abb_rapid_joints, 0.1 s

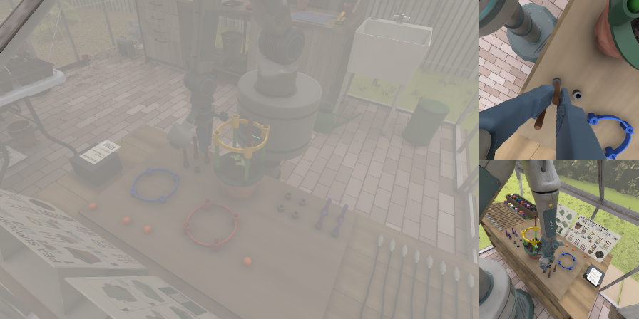R joints 5 33 137 0 10 57, 389 -29 909, -1 0 -100, 89 47 0, 11. Torso joints 276. Base. Camera 885 570 1533, -57 -49 -66, -68 73 4
MoveAbsJ [4.6,33.3,136.9,0.4,10.0,57.2], vmax, fine, tool0;
g_MoveTo 10.7;
Set_torso [276.5];
Set_base [0.0,0.0,0.0];

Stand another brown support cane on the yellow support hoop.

MoveAbsJ [4.7,33.0,136.8,0.5,10.3,57.1], vmax, fine, tool0;
g_MoveTo 0.0;
Set_base [0.1,0.3,0.0];
